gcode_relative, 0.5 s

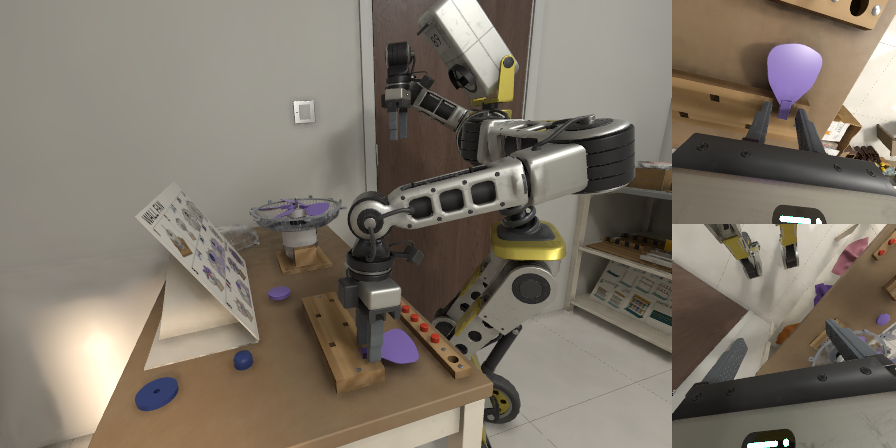R 275 48 343, 0 0 -100, 0 100 0, 110. L 201 597 44, 4 4 -100, -65 76 0, 34. Base. Camera 54 1016 371, 39 -88 -28, -92 -39 -6

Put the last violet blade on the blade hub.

T2 G91 G1 X0.4 Y-0.2 Z-5.0 A0.2 B0.5 C0.0 S0.0
